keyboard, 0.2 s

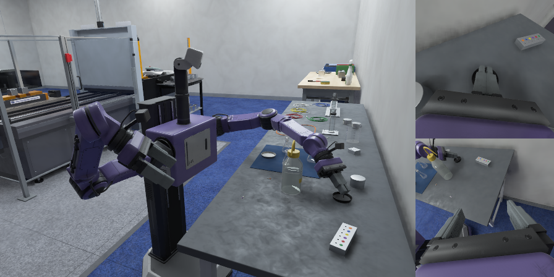R -106 296 615, 75 65 7, 6 4 -100, 94. L 469 508 862, 25 54 -81, -95 0 -30, 4. Base. Camera 544, -1 33 94, 100 3 0

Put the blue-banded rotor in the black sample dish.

L> f1 z12
